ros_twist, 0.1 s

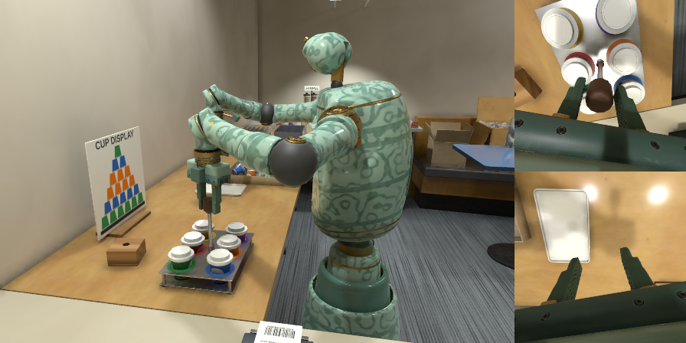R 541 -129 197, 0 0 -100, -24 97 0, 55. L 406 368 167, 1 0 -100, -88 48 -1, 41. Base. Camera 113 1218 518, 18 -94 -28, -98 -19 -1

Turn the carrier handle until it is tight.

right_twist: {linear: {x: 0.000, y: 0.000, z: 0.000}, angular: {x: 0.00, y: 0.00, z: 0.00}}
right_gripper: {position: 0.055}
left_twist: {linear: {x: 0.000, y: 0.000, z: 0.000}, angular: {x: 0.00, y: 0.00, z: 0.00}}
left_gripper: {position: 0.041}
cmd_vel: {linear: {x: 0.000, y: 0.000}, angular: {z: 0.00}}
